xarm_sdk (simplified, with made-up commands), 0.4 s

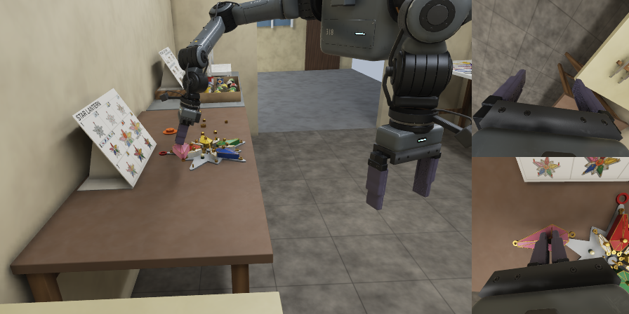R 528 -296 136, 34 -5 -94, -15 -99 0, 12. L 300 450 244, 0 0 -100, 100 0 0, 94. Base. Camera 742 837 545, -32 -86 -39, -93 36 -4
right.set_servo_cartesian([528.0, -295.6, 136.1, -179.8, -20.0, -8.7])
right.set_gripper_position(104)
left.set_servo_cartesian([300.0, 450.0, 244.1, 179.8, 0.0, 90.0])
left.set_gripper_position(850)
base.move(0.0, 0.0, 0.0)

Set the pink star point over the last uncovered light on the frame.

right.set_servo_cartesian([451.6, -374.0, 133.1, -179.9, -19.7, -32.2])
right.set_gripper_position(0)
left.set_servo_cartesian([300.1, 450.1, 244.2, 179.8, 0.0, 90.0])
base.move(0.0, -0.1, 0.0)
